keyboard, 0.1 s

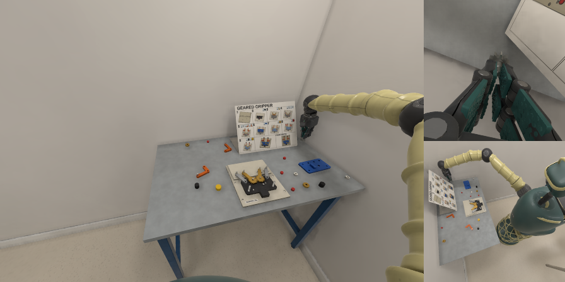R 618 492 789, 26 96 10, -34 0 94, 7. Base. Camera 577, 0 57 82, 100 0 0

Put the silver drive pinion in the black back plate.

> a12 r7 s15 e3 x6
